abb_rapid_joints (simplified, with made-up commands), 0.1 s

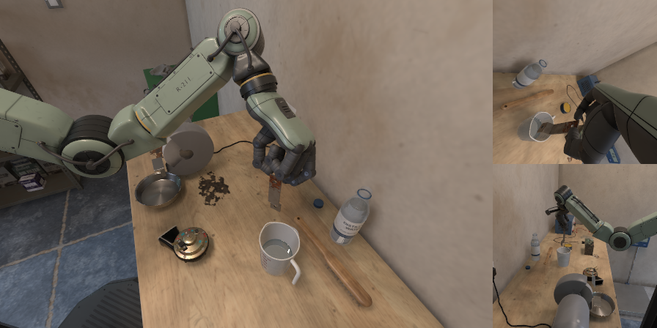R joints 54 46 81 -44 -108 25, 348 -604 1187, -33 8 -94, -29 -96 2, 10, tips 22 35 129, 24 74 131, 8 54 78, -13 51 69. Torso joints 777. Camera 50 -651 1513, 68 25 -69, 35 -94 0
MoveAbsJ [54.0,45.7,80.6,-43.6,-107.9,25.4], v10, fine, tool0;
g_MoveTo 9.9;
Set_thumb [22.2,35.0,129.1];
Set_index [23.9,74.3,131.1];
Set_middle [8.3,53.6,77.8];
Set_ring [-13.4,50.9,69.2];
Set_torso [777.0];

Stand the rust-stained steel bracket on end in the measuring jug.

MoveAbsJ [57.1,46.2,82.4,-42.6,-107.0,20.7], v300, fine, tool0;
g_MoveTo 0.0;
Set_thumb [21.8,38.0,127.1];
Set_index [24.9,68.3,128.1];
Set_middle [8.3,53.6,77.7];
Set_ring [-13.4,50.9,69.1];
